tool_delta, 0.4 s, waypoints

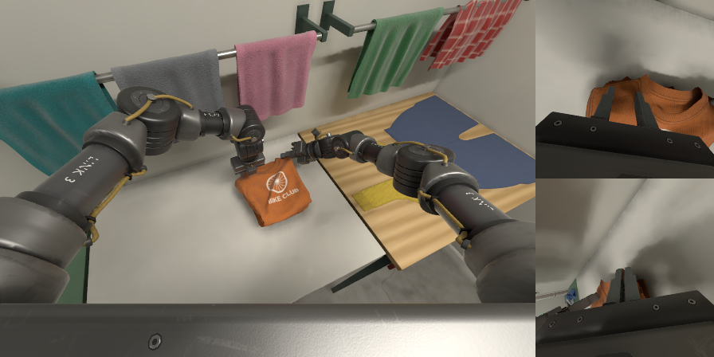R 69 653 581, -74 59 32, 67 72 21, 4. L -78 647 490, -10 97 23, 91 0 42, 34. Base. Head 0 54. Camera 1563, 0 81 58, 100 0 0

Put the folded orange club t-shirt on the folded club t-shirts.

R500500501500500500497 L499500505500500500500 B500500500
